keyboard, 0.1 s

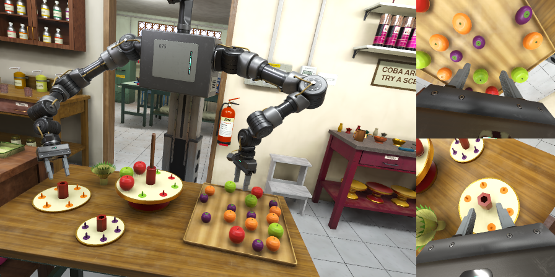R -537 488 869, 46 77 -45, -70 0 -71, 46. L 200 456 916, 0 100 0, -37 0 93, 66. Base. Camera 578, 4 29 96, 99 -13 0

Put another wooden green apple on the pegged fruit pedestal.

L> d16 f10 w6 q1
